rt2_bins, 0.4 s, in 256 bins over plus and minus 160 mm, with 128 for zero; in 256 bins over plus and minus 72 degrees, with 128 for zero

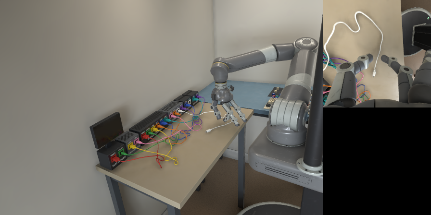R 407 -112 53, 0 0 -100, -97 25 0, 21, tips 0 -23 176, 30 125 157, 0 21 178, -30 124 157. Base. Camera -143 940 653, 63 -67 -40, -76 -64 -13

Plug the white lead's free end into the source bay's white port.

0 148 185 129 128 128 139 219 128 128 128 128 128 128 128 128 128 128 128 128 128 128 128
